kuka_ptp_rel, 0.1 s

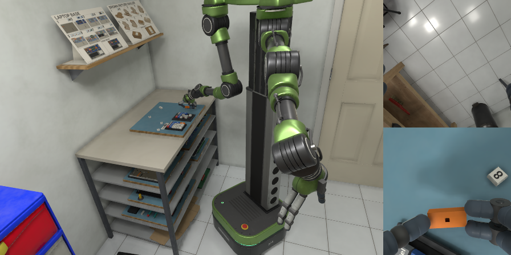R joints 85 -25 104 52 -38 77, 151 -573 61, -6 -56 -83, -91 37 -18, 32, tips 0 -25 129, 12 25 130, -12 25 131. L joints 50 78 3 -31 -107 -52, 468 761 334, 0 -1 -100, -100 0 0, 126, tips 0 75 145, 12 -74 147, -12 -74 147. Torso joints 810. Base. Camera 931 1069 906, -38 -78 -49, -87 48 -10

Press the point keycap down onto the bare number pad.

R: PTP_REL {A1 1.53, A2 0.83, A3 -3.37, A4 7.06, A5 -2.29, A6 -13.86}
R: GRIP(17.7)
L: PTP_REL {A1 0.01, A2 -0.08, A3 0.16, A4 -0.01, A5 -0.07, A6 -0.05}
